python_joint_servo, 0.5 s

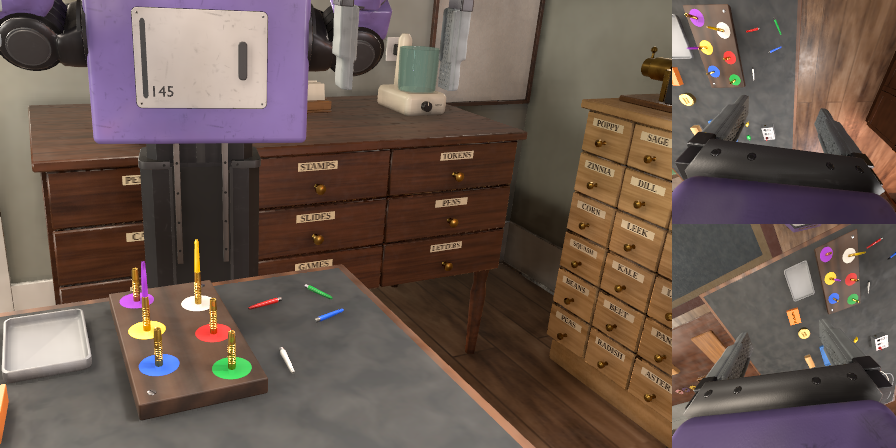R joints 154 3 5 70 27 -102 36, 557 -239 1118, 0 0 -100, 0 100 0, 94. L joints 151 0 13 70 24 -98 42, 562 168 1091, 0 0 -100, 0 100 0, 94. Torso joints 665. Camera 1166 -35 1179, -91 23 -36, 22 97 5
right.servo_j([2.694, 0.053, 0.092, 1.220, 0.467, -1.784, 0.623])
right.gripper.move(0.094)
left.servo_j([2.641, -0.006, 0.227, 1.230, 0.417, -1.707, 0.738])
left.gripper.move(0.094)
torso.move(0.665)

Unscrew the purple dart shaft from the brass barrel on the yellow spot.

right.servo_j([2.701, -0.018, 0.064, 1.290, 0.503, -1.693, 0.794])
right.gripper.move(0.075)
left.servo_j([2.640, -0.005, 0.226, 1.229, 0.416, -1.707, 0.737])
